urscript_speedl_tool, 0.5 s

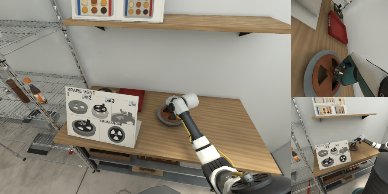R 172 627 553, 24 94 25, -72 -1 70, 3, tips 14 34 124, 16 60 125, 6 44 71, -10 40 62, -21 39 56. Base. Camera 702, 0 68 73, 100 0 0

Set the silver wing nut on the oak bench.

speedl(in_tool([-0.008, 0.000, -0.023, 0.01, -0.01, -0.02]), a=5)
rq_move(255)
set_thumb([0.000, 0.000, 0.000])
set_index([0.000, 0.000, 0.000])
set_middle([0.000, 0.001, -0.009])
set_ring([0.000, 0.001, -0.009])
set_little([-0.002, 0.002, -0.005])
set_base([0.000, 0.000, 0.000])
